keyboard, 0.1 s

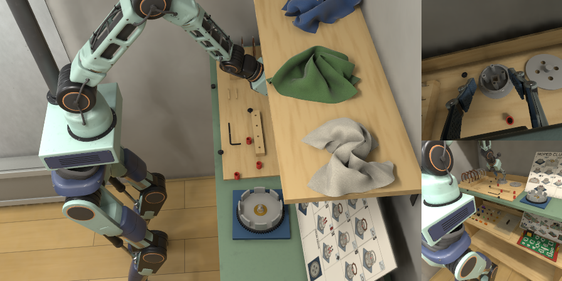R 172 1163 1111, 71 70 7, 10 0 -99, 74. Base. Camera 2109, -7 77 63, 100 9 0

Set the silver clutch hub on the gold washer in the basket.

> d3 f4 e1
